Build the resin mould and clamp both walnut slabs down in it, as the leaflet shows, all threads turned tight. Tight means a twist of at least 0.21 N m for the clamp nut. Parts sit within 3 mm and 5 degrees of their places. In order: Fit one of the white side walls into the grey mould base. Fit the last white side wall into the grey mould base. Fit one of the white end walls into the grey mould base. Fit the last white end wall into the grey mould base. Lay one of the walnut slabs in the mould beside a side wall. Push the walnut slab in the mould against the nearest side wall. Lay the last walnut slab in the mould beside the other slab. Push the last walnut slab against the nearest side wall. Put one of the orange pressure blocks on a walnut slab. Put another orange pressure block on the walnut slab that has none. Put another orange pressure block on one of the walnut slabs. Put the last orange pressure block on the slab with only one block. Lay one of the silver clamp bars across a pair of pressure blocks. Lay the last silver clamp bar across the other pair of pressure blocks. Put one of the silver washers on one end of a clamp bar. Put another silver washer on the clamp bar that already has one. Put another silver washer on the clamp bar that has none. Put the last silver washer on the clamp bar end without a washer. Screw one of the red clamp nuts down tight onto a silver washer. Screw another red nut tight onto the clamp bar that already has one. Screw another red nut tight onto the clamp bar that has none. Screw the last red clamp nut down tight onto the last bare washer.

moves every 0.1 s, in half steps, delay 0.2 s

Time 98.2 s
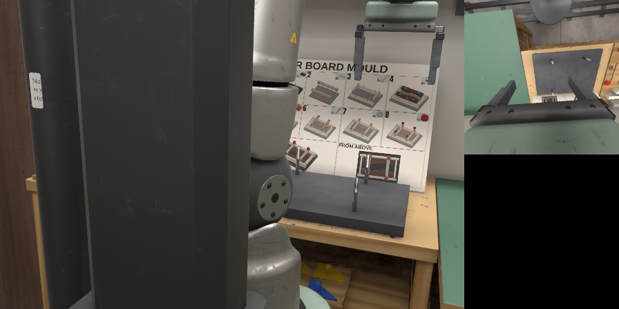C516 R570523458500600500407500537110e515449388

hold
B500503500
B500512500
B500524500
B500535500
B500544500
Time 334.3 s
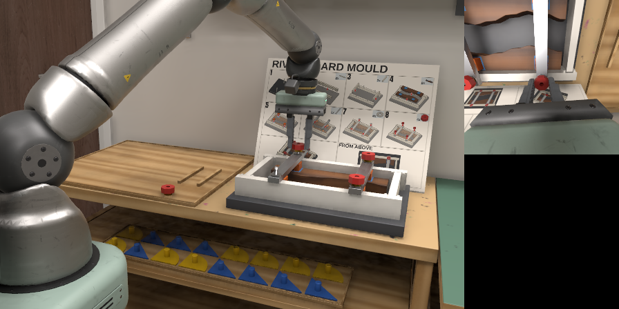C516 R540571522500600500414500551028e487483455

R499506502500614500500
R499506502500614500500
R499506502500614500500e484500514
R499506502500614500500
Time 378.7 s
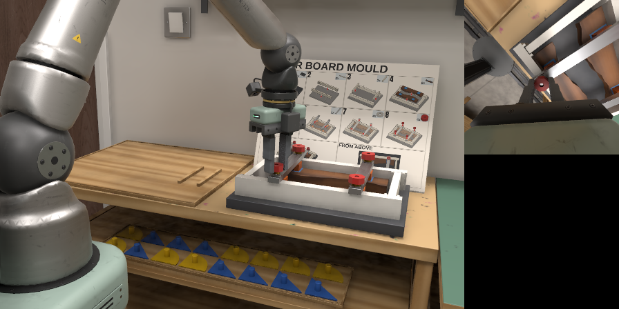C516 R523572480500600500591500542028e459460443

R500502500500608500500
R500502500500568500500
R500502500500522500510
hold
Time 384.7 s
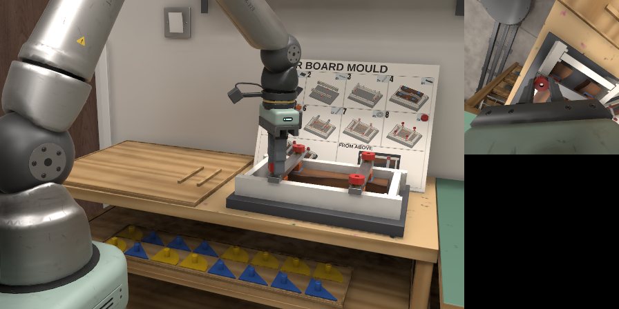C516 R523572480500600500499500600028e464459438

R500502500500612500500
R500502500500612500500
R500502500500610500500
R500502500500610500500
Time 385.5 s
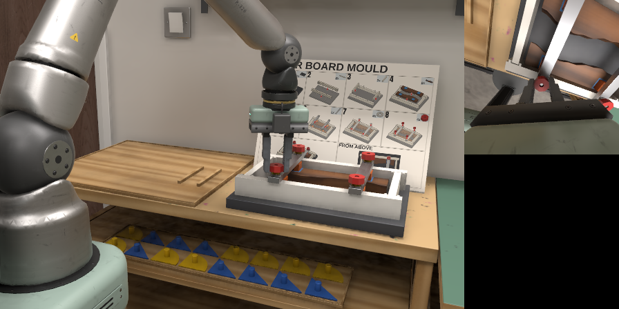C516 R523572480500600500599500486028e457461446

R500502500500540500500
R500502500500510500510
hold
hold
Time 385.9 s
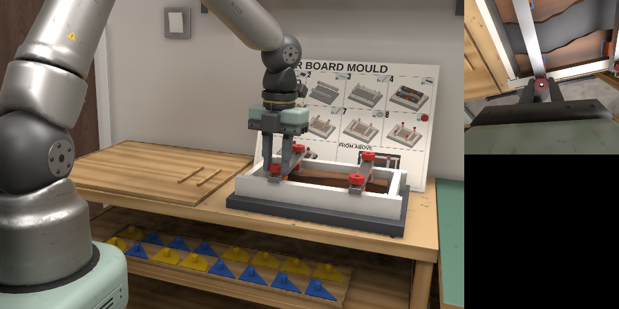C516 R523572480500600500586500449038e455462449

hold
R500500500500474500500
R500500500500430500500
R500498500500400500500
R500498500500392500500
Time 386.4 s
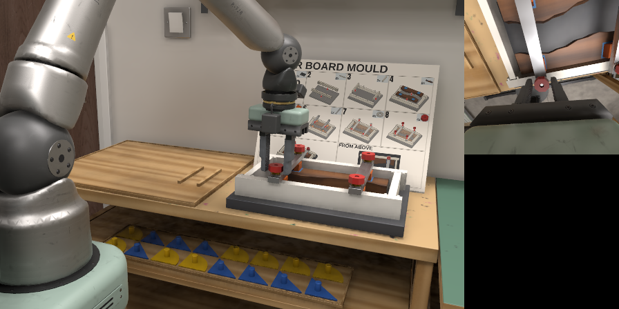C516 R523572480500600500593500463038e456462447

R500500500500390500500
R500500500500390500500
R500500500500392500500
R500500500502392501500
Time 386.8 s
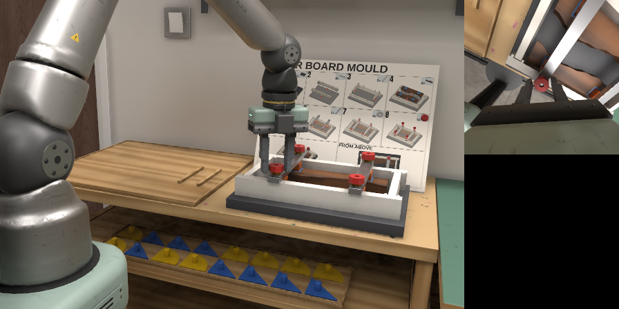C516 R523572480500600500589500545038e460460442

R500500500502392501500
R500500500500392500500
R500500500500390500500
R500500500500390500500
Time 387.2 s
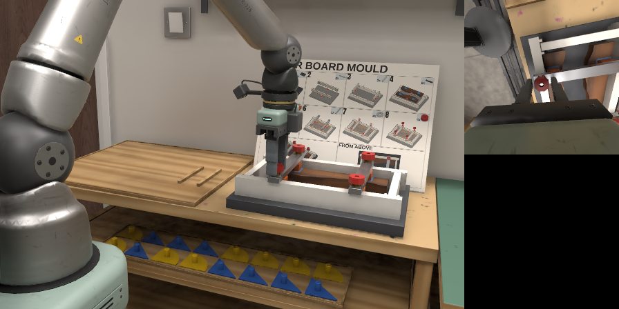C516 R523572480500600500526500596038e463460438

R500500500500392500500
R500500500500392500500
R500500500500392500500
R500500500500392500500
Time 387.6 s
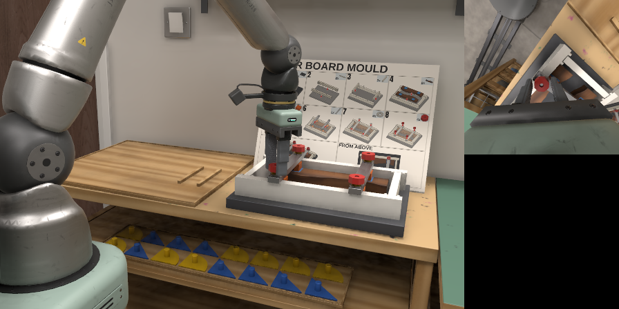C516 R523572480500600500445500584038e467459434

R500500500500392500500
R500500500500390500500
R500500500500390500500e521502477
R500500500500392500500
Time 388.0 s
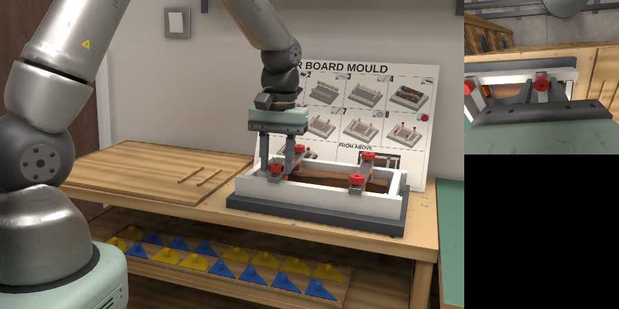C516 R523572480500600500401500514038e470459430

R501500498500392500500
R500500500500392500500
R500500500500392500500
R500500500500392500500
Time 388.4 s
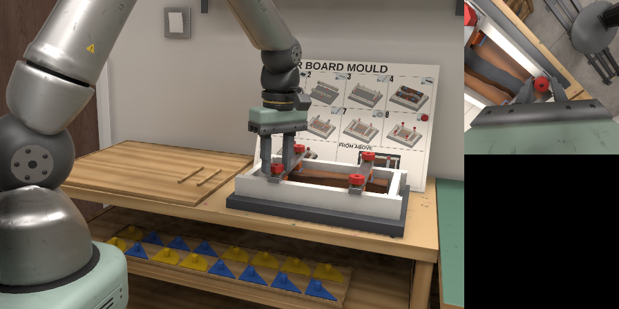C516 R523572480500600500424500435038e474460426

R500502500500392500500
R500500500500390500500
R500500500500416500500
R500500500502462501500
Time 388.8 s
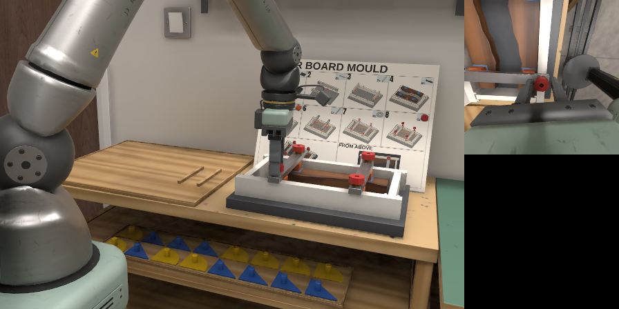C516 R523572480500600500498500400038e478461422

hold
R500500500500500500500
hold
R500500500500500500462
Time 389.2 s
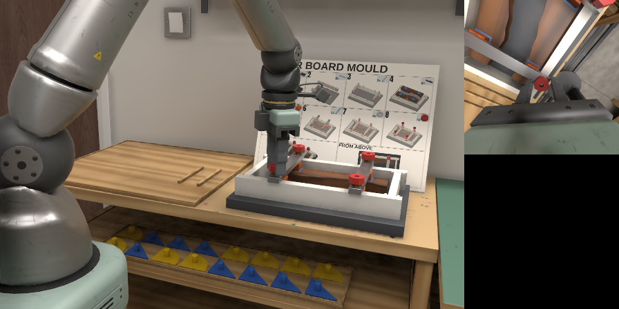C516 R523572480500600500525500403038e479461421

hold
hold
hold
R500500500500528500500
R500500500500576500500
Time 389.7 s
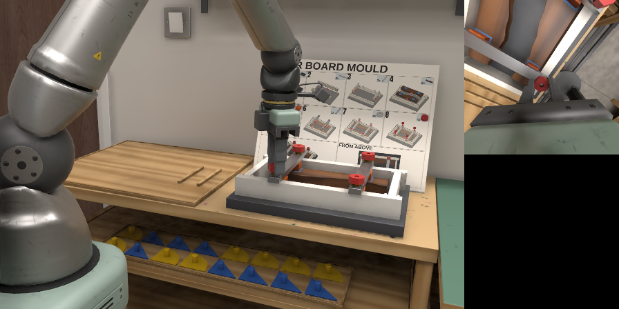C516 R523572480500600500526500403028e479461421

R500500500500606500500
R500500500500614500500
R500500500500616500500
R500500500500616500500
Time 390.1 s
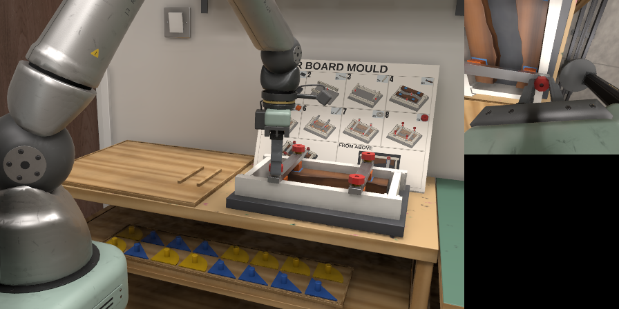C516 R523572480500600500466500406028e475460425

R500500500500614500500
R500500500500616500500
R500500500500616500500
R500500500500616500500
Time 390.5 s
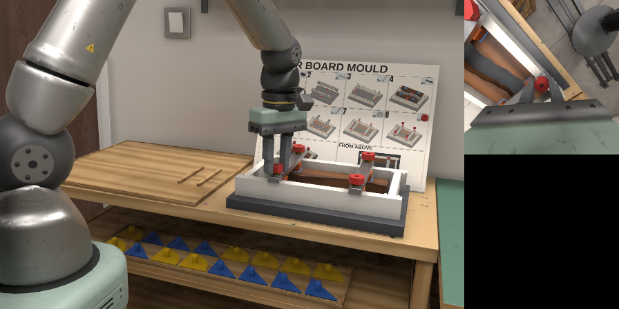C516 R523572480500600500405500468028e471459429

R500500500500616500500
R500500500500616500500
R500500500500616500500
R500500500500616500500
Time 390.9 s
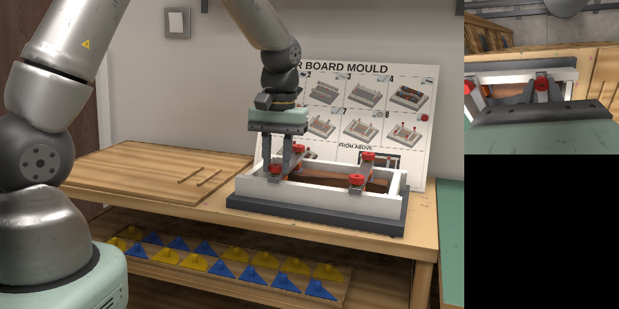C516 R523572480500600500416500555028e467459433

R500500500500614500500
R500500500500614500500
R500500500500616500500
R500500500500616500500e490502515
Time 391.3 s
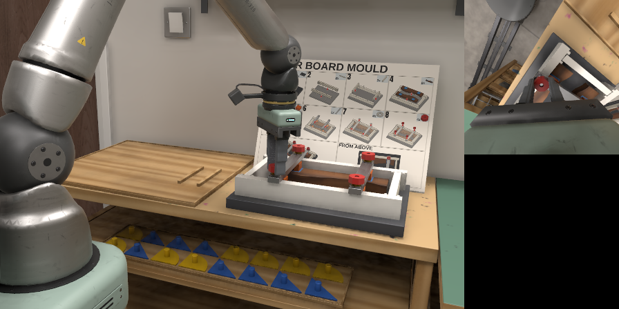C516 R523572480500600500490500599028e464460438

R500500500500616500500
R500500500500616500500
R500500500500616500500
R500500500500616500500
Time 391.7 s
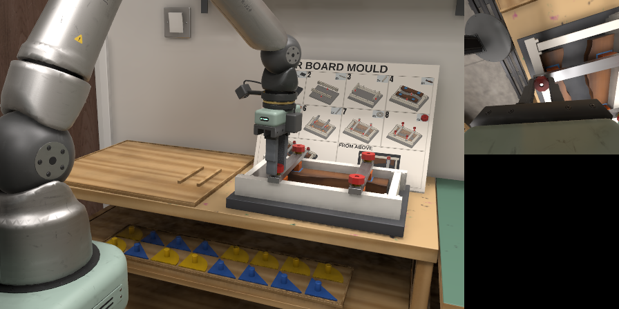C516 R523572480500600500572500570028e461460442

R500500500500616500500
R500502500500616500500
R500500500500588500500
R500500500500540500500
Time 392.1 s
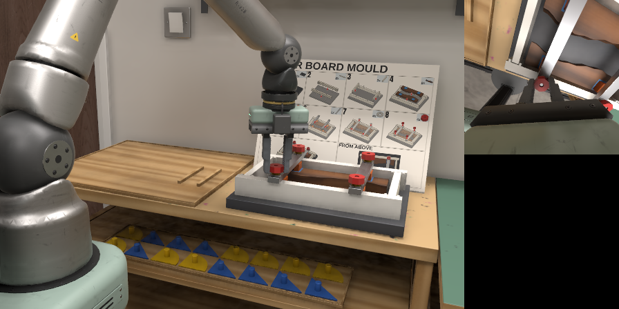C516 R523572480500600500599500487028e457461447

R500500500500510500510
hold
hold
hold
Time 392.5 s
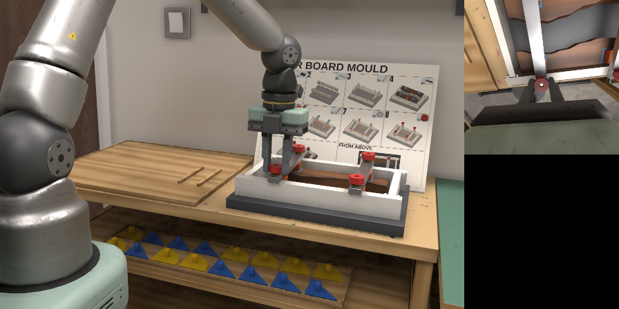C516 R523572480500600500591500459038e456462448

R500500500500474500500
R500500500500428500500
R500500500500396500500
R500500500500388500500
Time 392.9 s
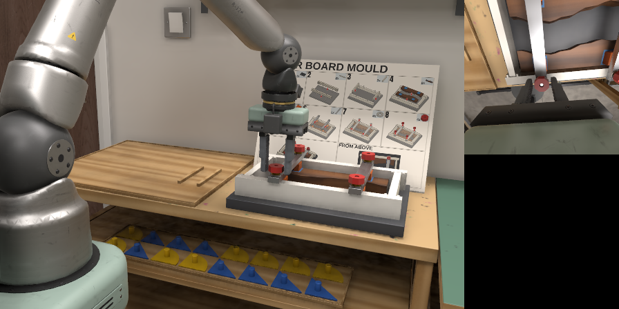C516 R523572480500600500597500474038e457461447

R500500500500388500500
R501500498500388500500
R500500500500388500500
R500500500500388500500
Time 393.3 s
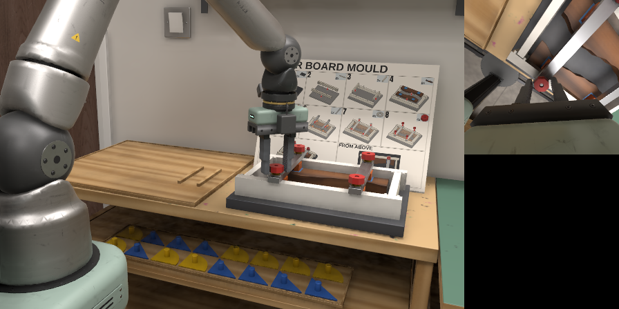C516 R523572480500600500583500556038e461460442

R500500500500388500500
R500500500500388500500
R500500500499388502500
R500500500499388502500
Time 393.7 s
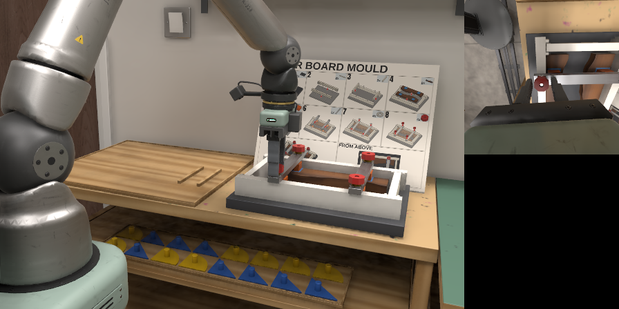C516 R523572480500600500510500599038e464459437

R500500500500388500500
R500500500500388500500
R500500500500386500500
R500500500500388500500
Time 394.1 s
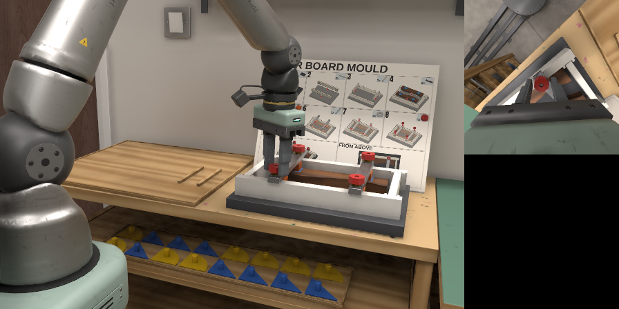C516 R523572480500600500430500572038e468459434

R500500500500388500500
R500500500500388500500
R500500500500414500500e517502480
R500500500500460500500
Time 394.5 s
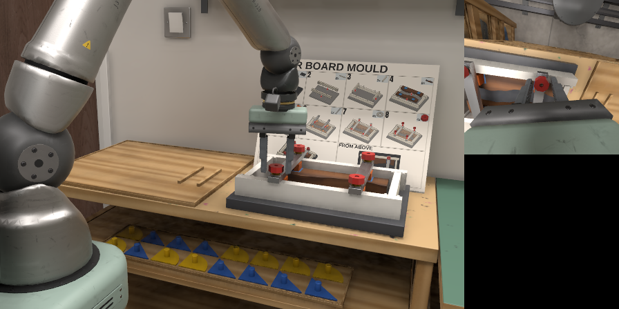C516 R523572480500600500400500492038e471459430

R500500500500492500462
R500500500500500500500
hold
hold
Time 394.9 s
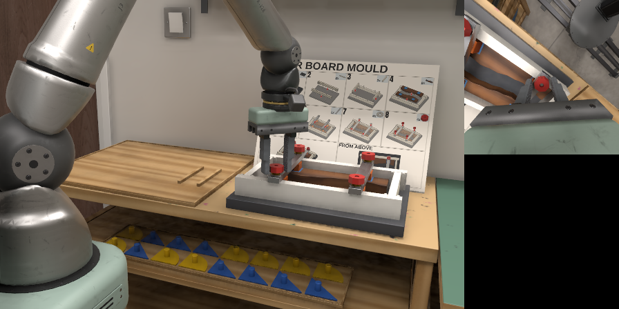C516 R523572480500600500407500464038e472460428

R500500500500528500500
R500500500500574500500
R500500500500604500500
R500500500500612500500
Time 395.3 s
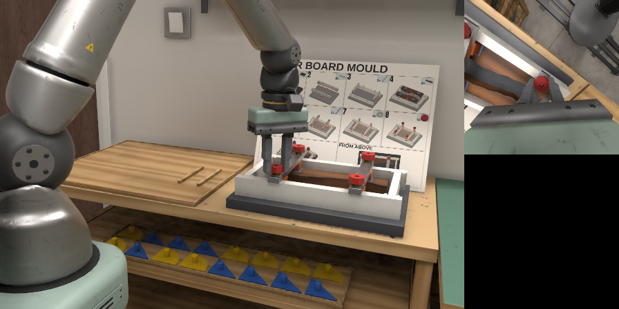C516 R523572480500600500402500480028e471460429

R500500500500612500500
R500500500500614500500
R500500500500614500500
R500500500500612500500
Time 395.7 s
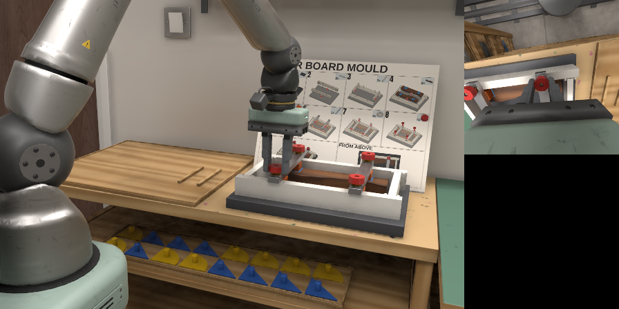C516 R523572480500600500421500562028e468459434

R500500500500612500500
R500500500500614500500
R500500500500614500500
R500500500500614500500
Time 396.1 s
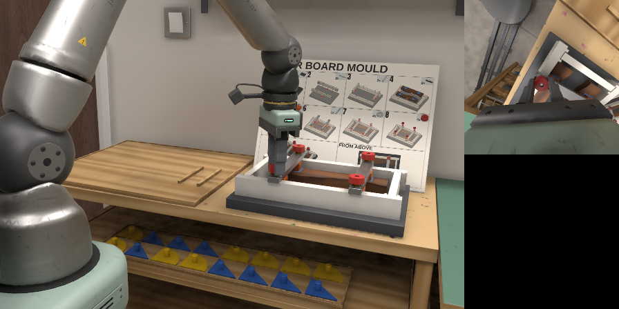C516 R523572480500600500497500600028e464460438

R500500500500612500500
R500500500500612500500
R499500502500614500500
R499500502500614500500
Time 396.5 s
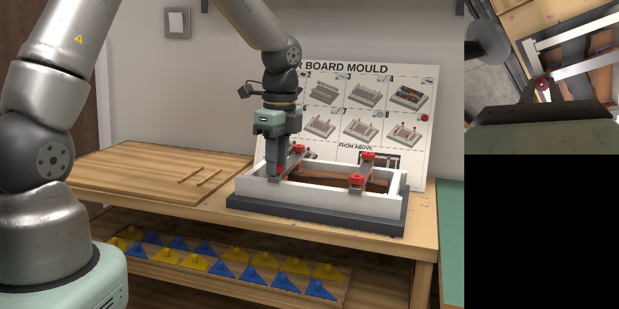C516 R523573480500600500575500566028e460460442

R499500502500600500500
R500500500500576500500
R502500501500546500500
R502500501500522500500
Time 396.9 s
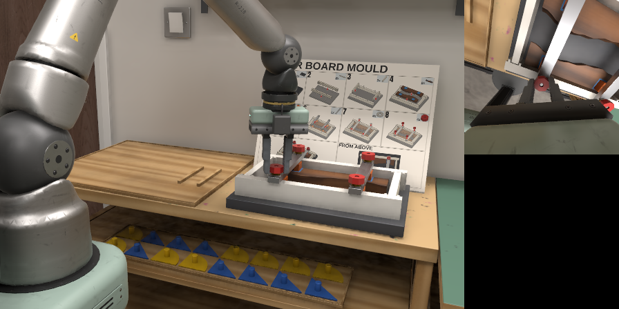C516 R523573480500600500600500493028e457461447

hold
hold
R500500500500502500510
hold
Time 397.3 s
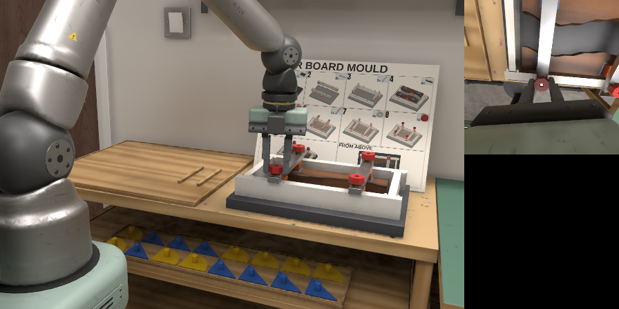C516 R523573480500600500598500480028e457462447

hold
hold
R500498500
R497482501
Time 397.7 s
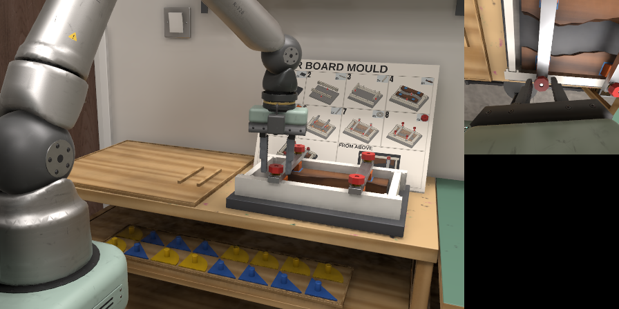C516 R523572480500600500598500479038e457462447

R491462500
R471440496
R453426496
R442422495
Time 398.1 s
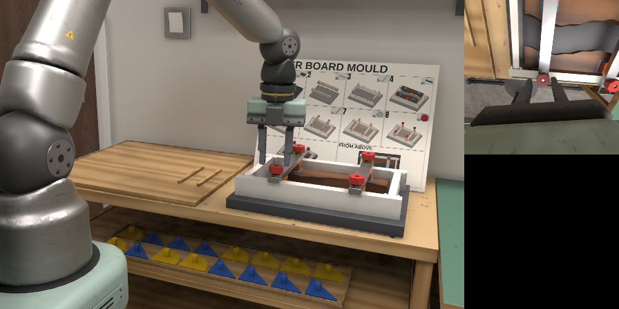C516 R520564480500600500598500479038e452458442

R442428495498500499507
R455446495
R471468499499500502500
R488486501
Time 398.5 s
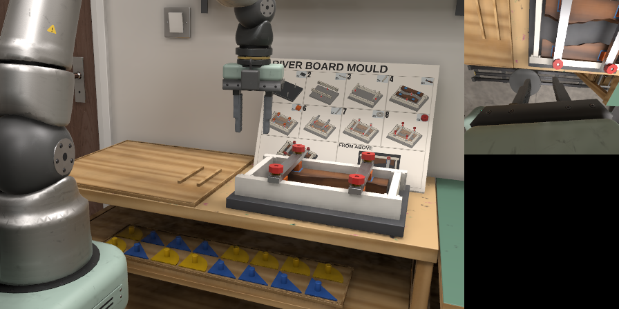C516 R508549479501600500598499479045e443451428

R496496500
hold
hold
hold
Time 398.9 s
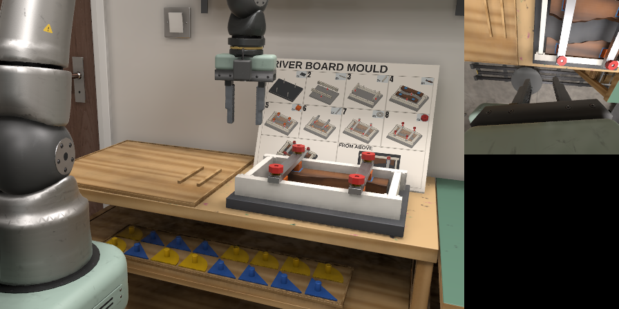C516 R506547479500600500598500479045e443451427

hold
hold
hold
hold
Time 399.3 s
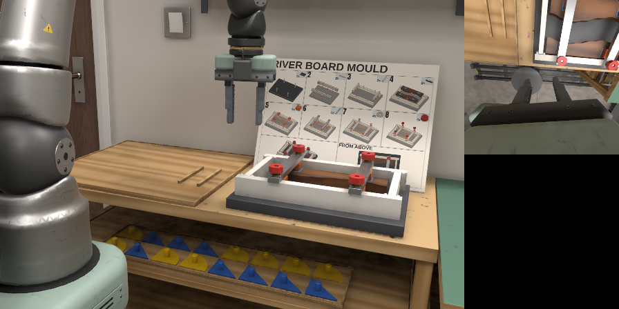C516 R506547479500600500598500479045e443451427

hold
hold
hold
hold
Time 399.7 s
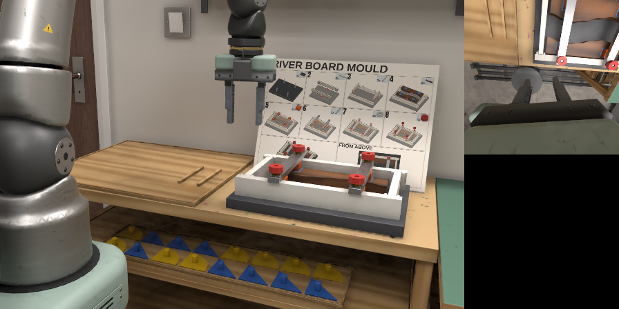C516 R506547479500600500598500479045e443451427

done
